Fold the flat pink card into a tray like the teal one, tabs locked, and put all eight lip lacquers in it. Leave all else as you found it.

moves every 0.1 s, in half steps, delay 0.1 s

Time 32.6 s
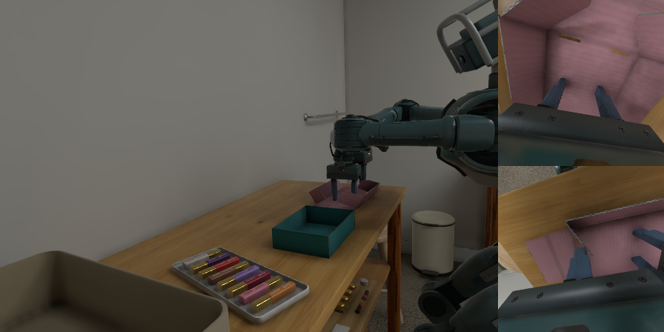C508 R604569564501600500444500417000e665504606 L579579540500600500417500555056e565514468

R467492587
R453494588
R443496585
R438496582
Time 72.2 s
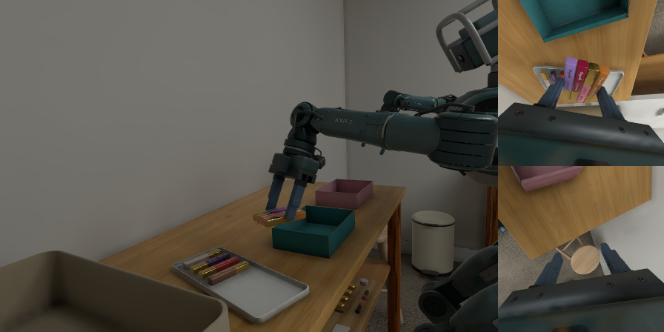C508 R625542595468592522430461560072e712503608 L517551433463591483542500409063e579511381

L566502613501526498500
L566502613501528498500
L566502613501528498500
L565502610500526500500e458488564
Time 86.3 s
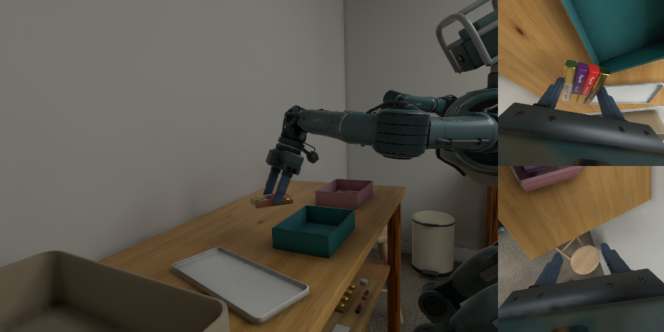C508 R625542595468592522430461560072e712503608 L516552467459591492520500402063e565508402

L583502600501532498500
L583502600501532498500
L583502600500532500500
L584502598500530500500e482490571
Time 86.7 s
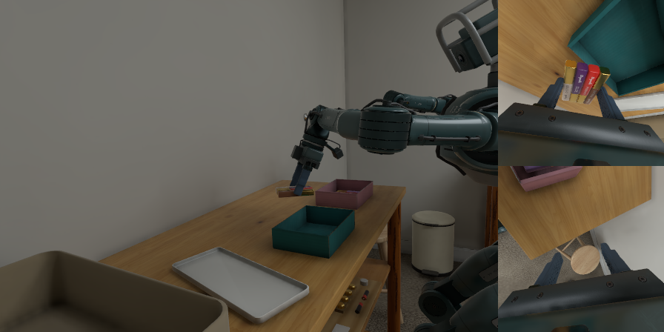C508 R625542595468592522430461560072e712503608 L532552486459591500499500400063e561507413

L584502598501530498500e485486577
L584502598501532498500
L584500598500532500500
L584500598500532500500
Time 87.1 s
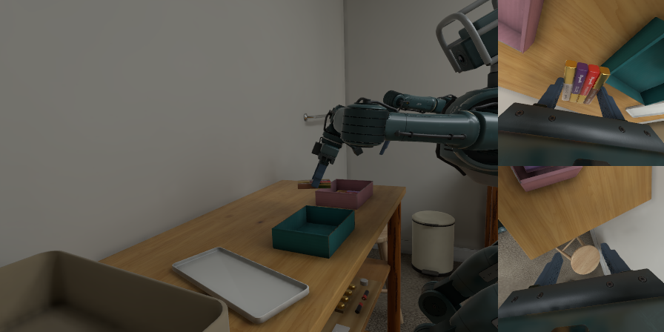C508 R625542595468592522430461560072e712503608 L553553510461591511473500404063e558505431

L581502599500532500500e504494595
L582504597500530500500e511496597
L580508593500528500500e515500590
L561526570501524498500e515510569
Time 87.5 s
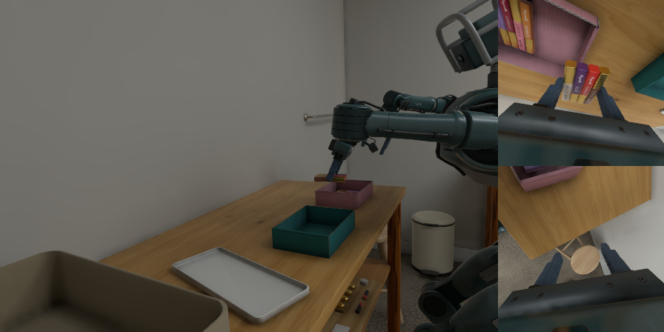C508 R625542595468592522430461560072e712503608 L571554532464591519452499412063e560505453

L539540544501516498500
L517530519
L506510506502502501500
hold
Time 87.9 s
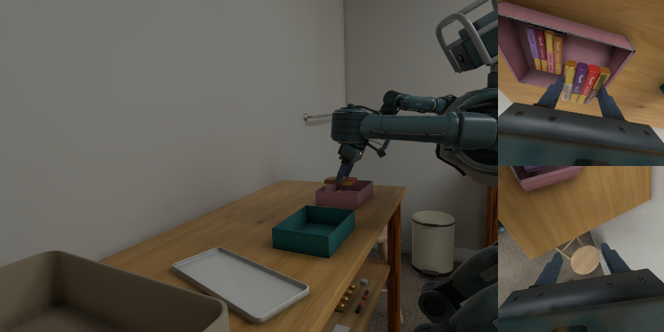C508 R625542595468592522430461560072e712503608 L576560538466591522446500416063e561507459

hold
hold
hold
L499498497
hold
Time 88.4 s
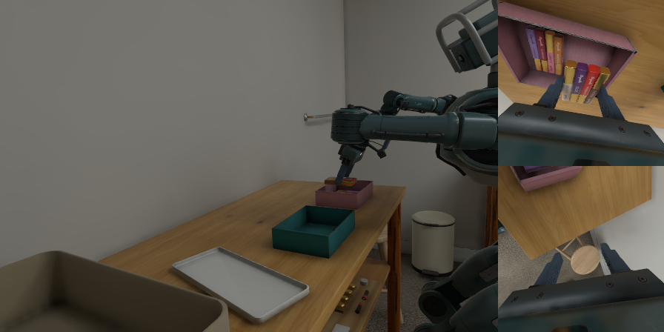C508 R625542595468592522430461560072e712503608 L576559538466591522445500416063e561507458

hold
hold
L500518500
L500538500500502500500
L499554502
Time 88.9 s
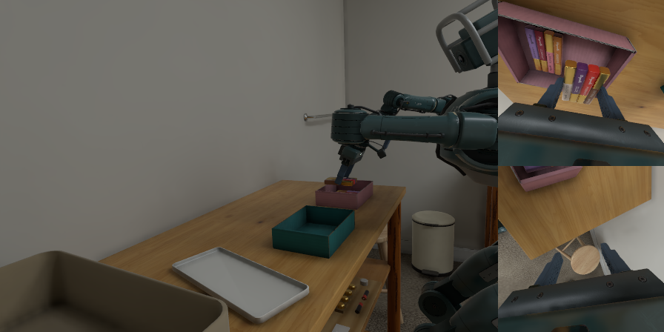C508 R625542595468592522430461560072e712503608 L576562537466591522445500416063e561510458

L499560502
L500554500
L500540500
L500526500
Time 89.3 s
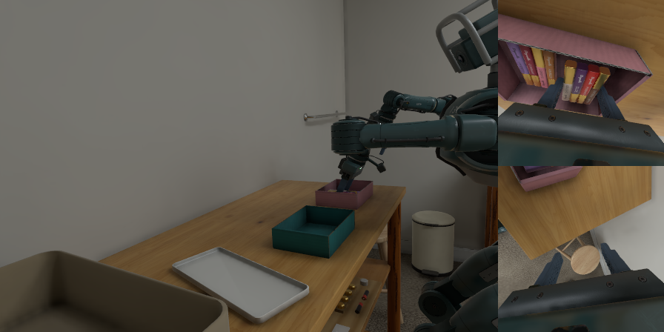C508 R625542595468592522430461560072e712503608 L576574538466591522445500417063e561516459

L500514500
L500506500
hold
hold
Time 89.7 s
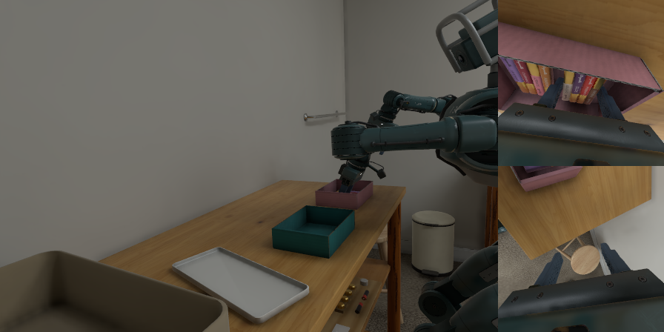C508 R625542595468592522430461560072e712503608 L576577538466591523445500417063e561517459

L500498500500500500510
L500498500500500500506
L500496500
L501492498
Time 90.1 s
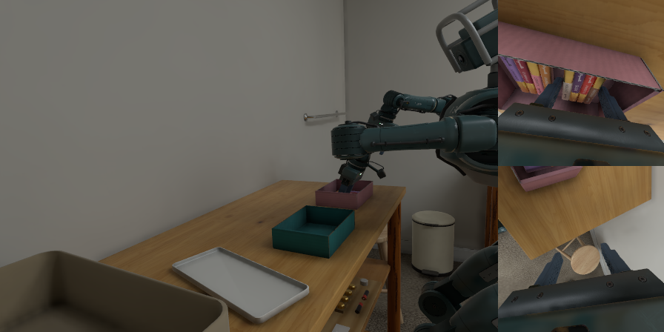C508 R625542595468592522430461560072e712503608 L576576538466591523445500417069e561517459

L501470498e498478499
L500444500e499462497
L498420499
L497408494
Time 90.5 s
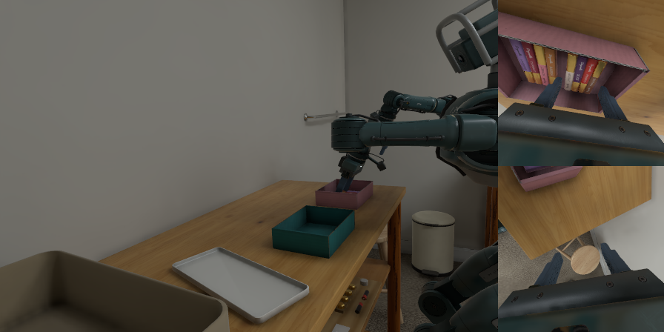C508 R625542595468592522430461560072e712504608 L575565537466591523445500417069e561510458

L487408474
L477420452
L466438431
L461454419e489476408
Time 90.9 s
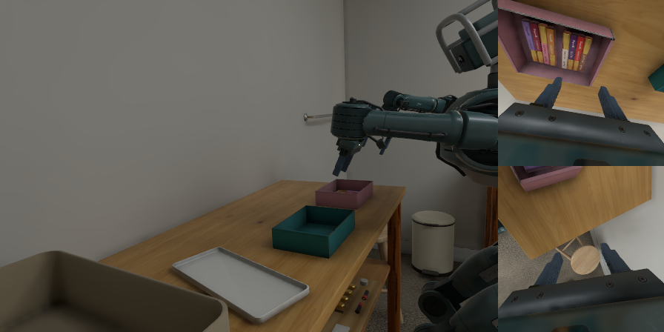C508 R625542595468592522430461560072e712504608 L570547526466591523445500417069e559503447

L460464414
L462468418
L468474435
L478482455
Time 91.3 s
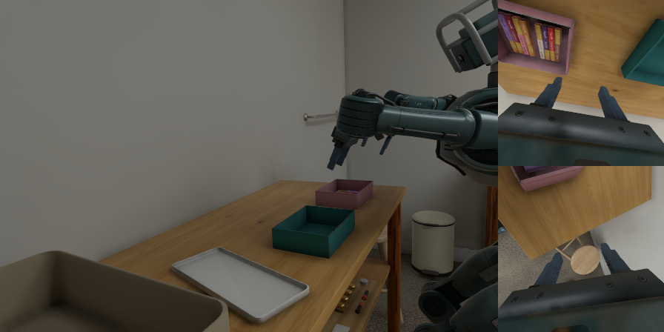C508 R625542595468592522430461560072e712503608 L563540511466591523445500417069e559501427

L490492478
L497496494
hold
hold
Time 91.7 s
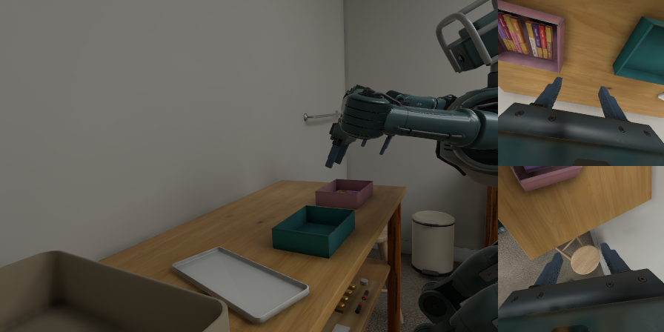C508 R625542595468592522430461560072e712503608 L562539508466591523445500417069e559501424

hold
hold
hold
L499502502
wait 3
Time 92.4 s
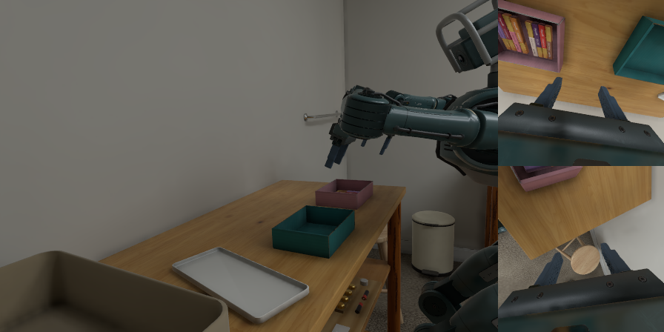C508 R625542595468592522430461560072e712503608 L562539508466591523445500417069e559501424

hold
hold
hold
hold
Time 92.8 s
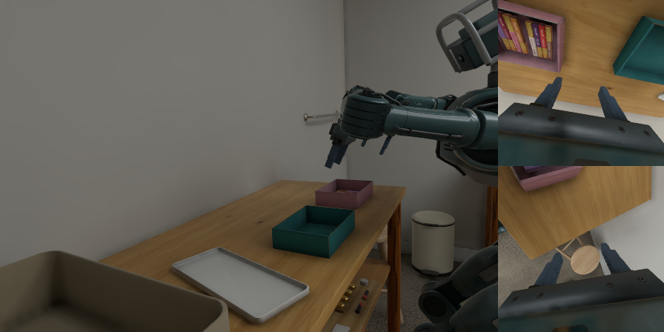C508 R625542595468592522430461560072e712503608 L562539508466591523445500417069e559501424

hold
hold
